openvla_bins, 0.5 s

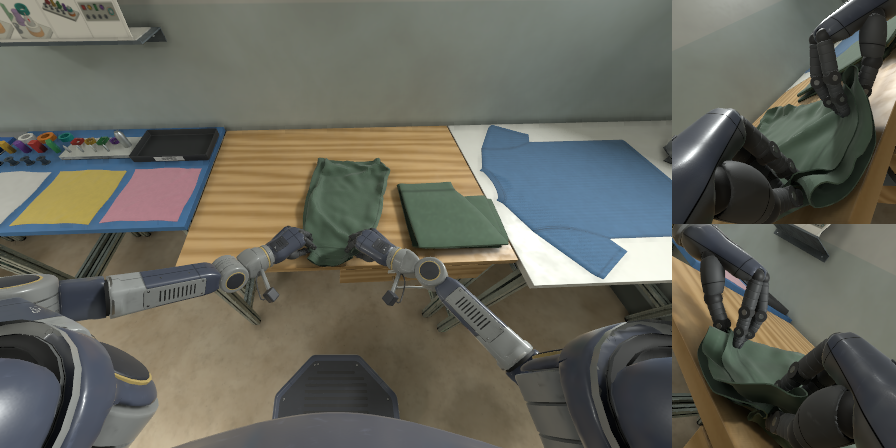R 44 76 699, -45 18 88, -63 -76 -17, 1, tips 14 36 125, 22 52 126, 1 51 127, -13 47 122, -27 49 109. L -75 69 707, 43 17 88, -61 78 15, 0, tips 15 -36 126, 22 -52 126, 1 -50 127, -13 -47 122, -28 -49 110. Base. Head 0 54. Camera 765, 0 -58 -81

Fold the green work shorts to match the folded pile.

128 128 129 128 128 128 0 128 128 128 128 128 128 128 128 128 128 128 128 128 128 128 128 128 130 128 128 128 0 128 128 128 128 128 128 128 128 128 128 128 128 128 128 128 128 128 128 128 128
